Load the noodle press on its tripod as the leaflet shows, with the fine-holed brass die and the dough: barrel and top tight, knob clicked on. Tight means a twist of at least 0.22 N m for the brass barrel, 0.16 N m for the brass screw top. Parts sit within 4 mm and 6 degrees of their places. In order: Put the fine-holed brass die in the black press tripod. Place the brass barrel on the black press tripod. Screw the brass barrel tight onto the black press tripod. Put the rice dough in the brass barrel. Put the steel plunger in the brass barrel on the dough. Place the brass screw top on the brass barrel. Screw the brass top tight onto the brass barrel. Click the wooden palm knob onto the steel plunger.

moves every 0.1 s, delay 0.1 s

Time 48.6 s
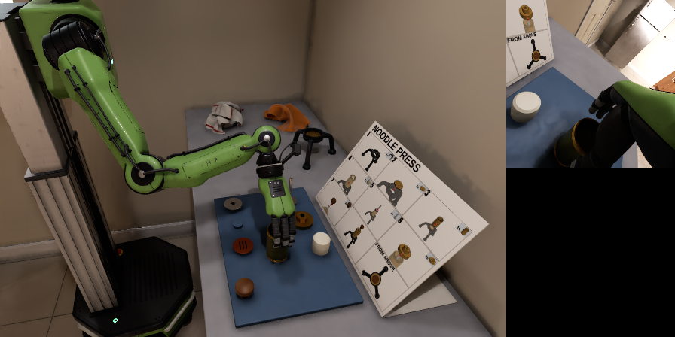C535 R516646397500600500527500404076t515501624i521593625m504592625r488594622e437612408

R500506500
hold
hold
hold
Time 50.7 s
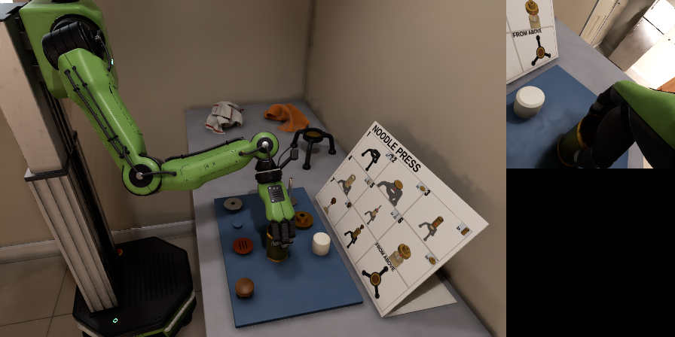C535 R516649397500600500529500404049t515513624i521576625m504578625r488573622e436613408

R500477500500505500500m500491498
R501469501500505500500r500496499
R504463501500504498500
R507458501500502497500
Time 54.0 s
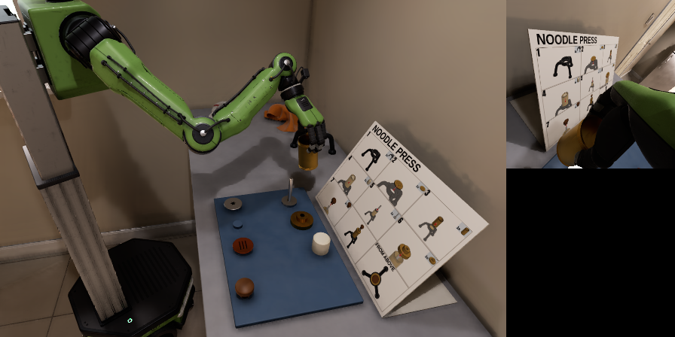C535 R539619456509600502556496417049t515512625i521575625m503577626r487571622e465604438

hold
hold
hold
R503501509501495502500
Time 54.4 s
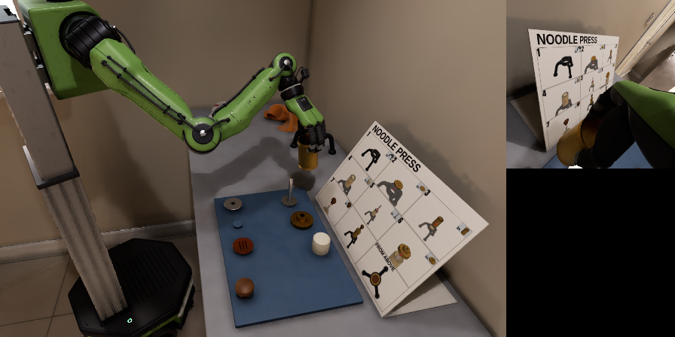C535 R539619456509600502556497417049t515512625i521575625m503577626r487571622e465604438

R508503519501489504500
R511505527502485504500
R511505530501484504500
R511504531501483504500
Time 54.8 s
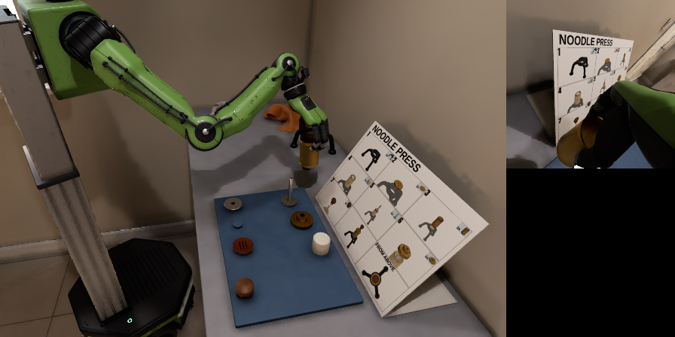C535 R542620462504600504566500425049t515512625i521575625m503577626r487571622e466604443

R511503532501483504500
R511502533501482503500
R510501534501482502500
R509500534501482501500
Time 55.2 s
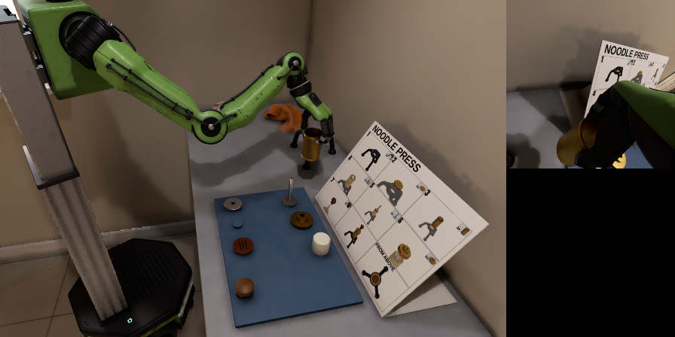C535 R546623475497600505583506444049t515512625i521575625m503577626r487571622e468604453

R508500535500483501500
R508498535500483500500
R508497536500482500500
R507496536499482499500
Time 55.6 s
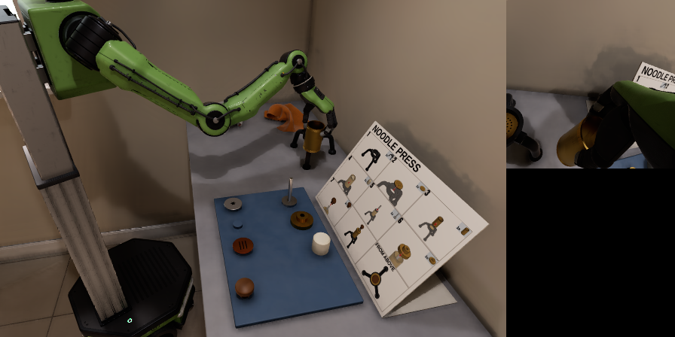C535 R550623490494600504594507467049t515512625i521575625m503577626r487571622e470603463

R506495537499482499500
R505494537499483498500
R504494537499483498500
R504493537499483497500
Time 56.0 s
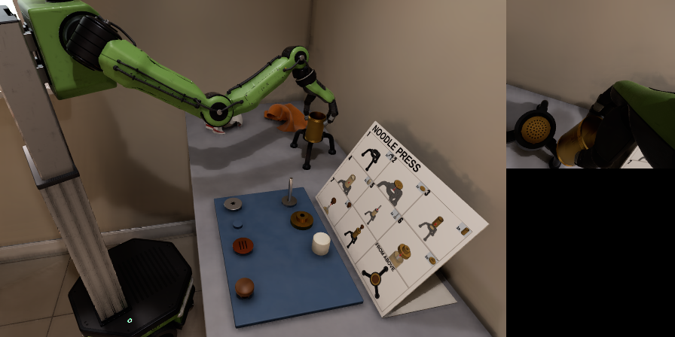C535 R552622505494600501599506492049t515512625i521575625m503577626r487571622e470600473

R503491537499483497500
R502492532499485497500
R501493526499488497500
R500495515
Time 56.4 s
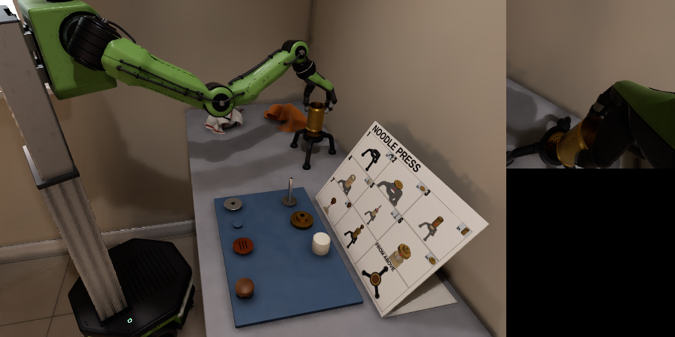C535 R554620519498600498599502516049t515512625i521575625m503577626r487571622e471597482

hold
R499498500500500500500
hold
R499499500
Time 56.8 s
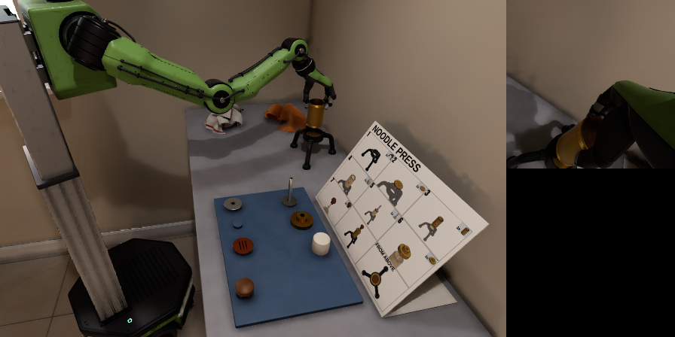C535 R554619523499600497598501521049t515512625i521575625m503577626r487571622e471596484

R500505500499498500500
R500512499498497500500
R500514499
R499511499
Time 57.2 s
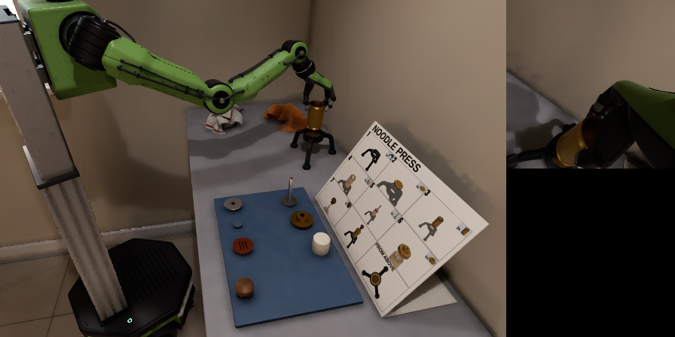C535 R554622523500600496597501523049t515512625i521575625m503577626r487571622e470597484

R499507499
R499505500
R499505500
R499505500
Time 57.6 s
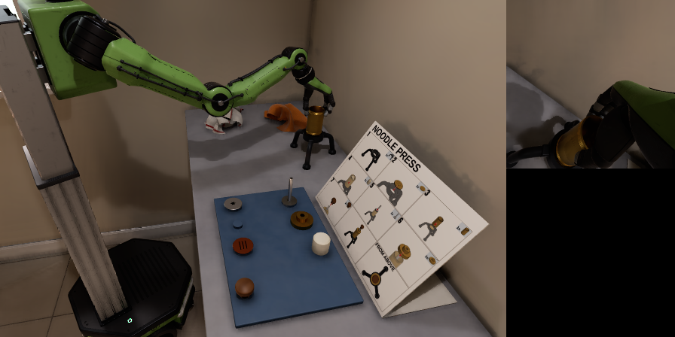C535 R554626523500600496597501524049t515512625i521575625m503577626r487571622e469598483

R500503500
hold
R499500500
R499500500499499500500
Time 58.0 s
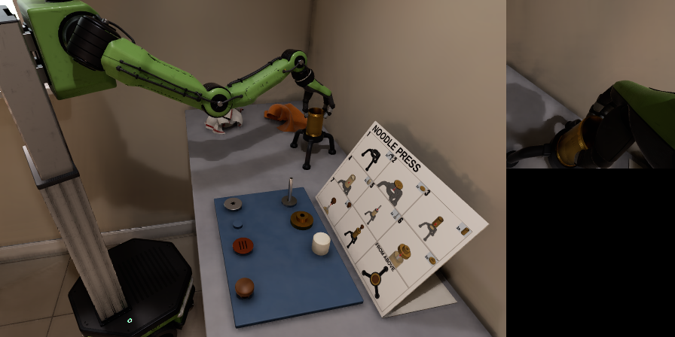C535 R554628523500600496597501524049t514512625i521575625m503577626r487571622e469599483

hold
R499500500500500500500
hold
hold
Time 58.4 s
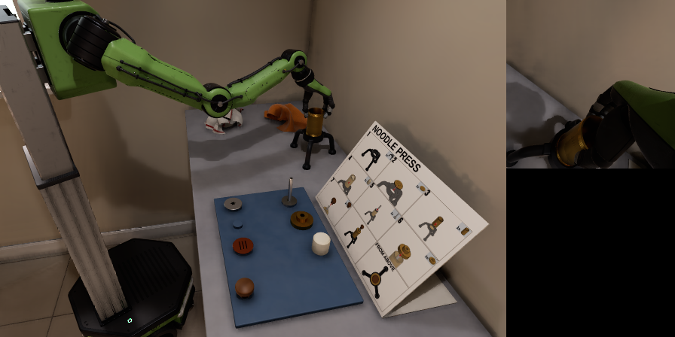C535 R554628523500600495597501524049t515512625i521575625m503577626r487571622e469599483

R500501500t500517498i500491499m501494499
Rt500506500i500497500m500498500r500499500
Rt500499500i500501500m500501500r500501500
Rt500498500i500502500m500502500r500502500
Rt500497500i500503500m500503500r500504500
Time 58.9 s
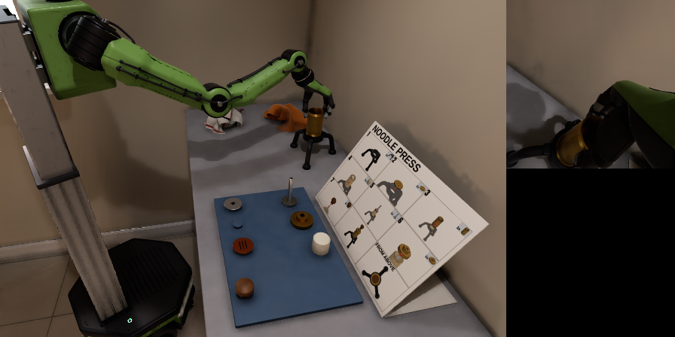C535 R554628523500600495597501524052t515511625i521577626m503579626r487572622e469599483

Rt500496500i500504500m500504500r500505500
Rt500491500i500513500m500511500r500518500
Rt500488500i500517500m500515500r500521499
Rt500491499
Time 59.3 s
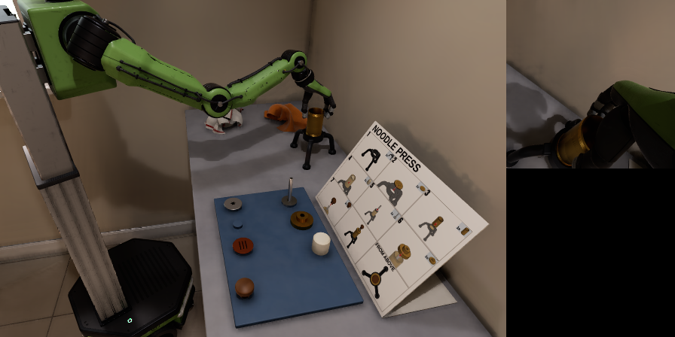C535 R554628523500600495597501524069t515503625i521587626m503587626r487585623e469599483

Rt500496499
R500498499500501499500
R505492491503505495500m501500499
R510487484506508491500
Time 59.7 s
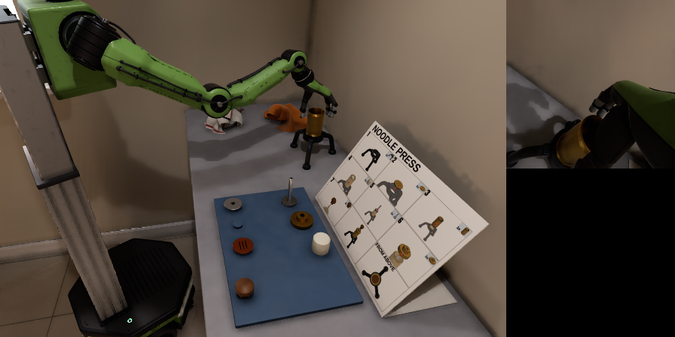C535 R554628522501600496597500523084t515497624i521596626m503596626r487596621e469599483

R512490493505504493500
R510497507502499497500
R506500516500496500500t501500500
R503500517500496500500t502503501
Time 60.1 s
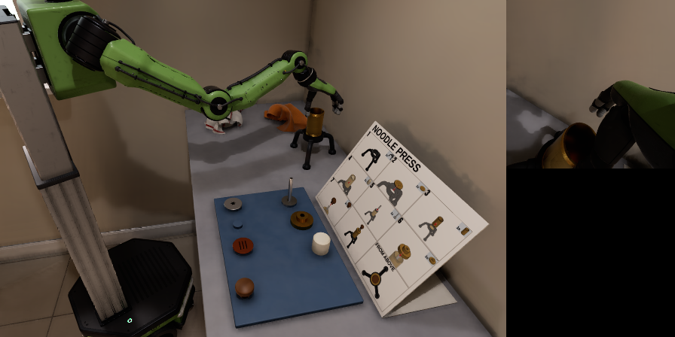C535 R559625521508600501598491519087t512494623i521596626m504595625r487596621e469600480

R504500516500496500500t504506502
R507501514500496500500t502507502
R509500513500497500500t501509502
R511500511500497499500t500511502
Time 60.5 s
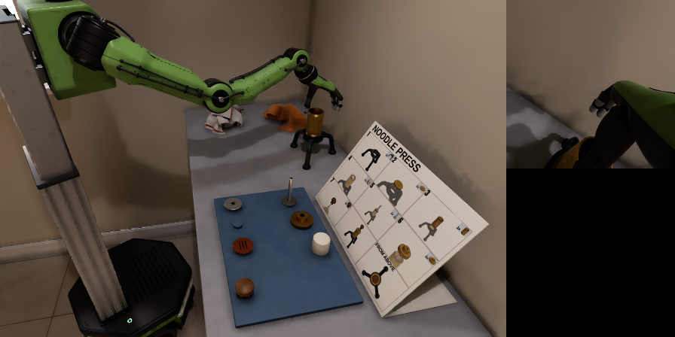C535 R560625528508600502597492525089t517491624i521596626m504595625r487596621e470596485

R513500508500498499500t498512501
R515500505500498499500t496511501
R516501501t494508501
R516501498t493504500
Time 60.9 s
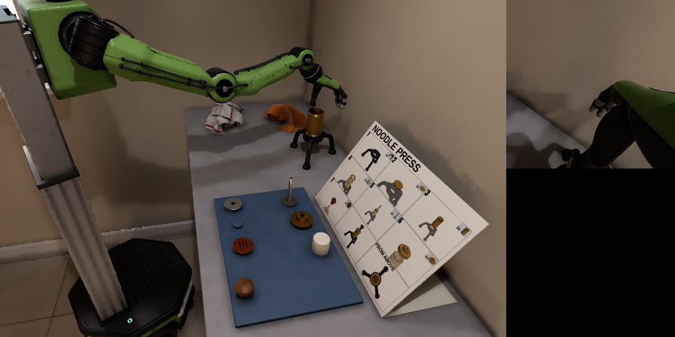C535 R565625531508600502596491527079t520501625i521596626m504595625r487596621e473589488

R514500494t492501500
R513500490t491499499
R511500487500502500500t491496499
R509501484500503500500t491493499
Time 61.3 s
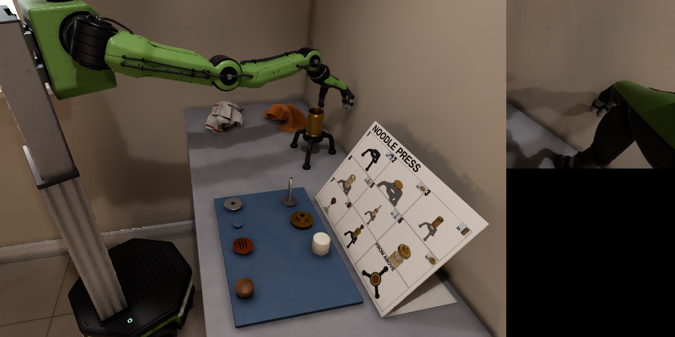C535 R571625529509600502596491527074t517507625i521596626m504595625r487596621e476580490

R504501482500503500500t493490498
R500501481499504500500t495489498
R496501482499505501500t497488498
R492501484500505501500t500487498
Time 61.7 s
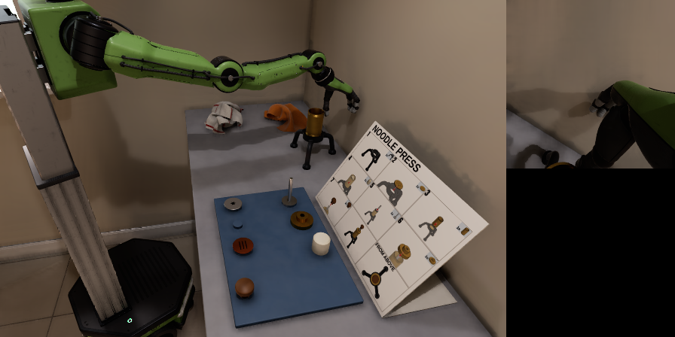C535 R573625522509600502597491521077t509504625i521596626m504595625r487596621e477580487

R489501487500505500500t502488498
R486501489500504500500t505489498
R484501493t506491499
R484501496500502500500t508493500
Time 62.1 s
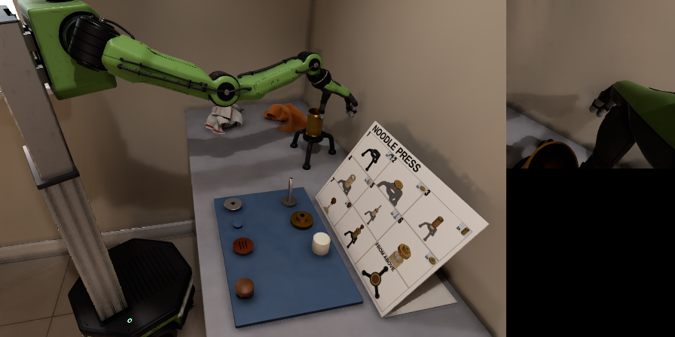C535 R569625516509600501598491515085t508496623i521596626m504595625r487596621e475589482

R484501500t509496500
R484500504500500501500t510499500
R486500508500499501500t509502501
R488500510500498500500t509504501
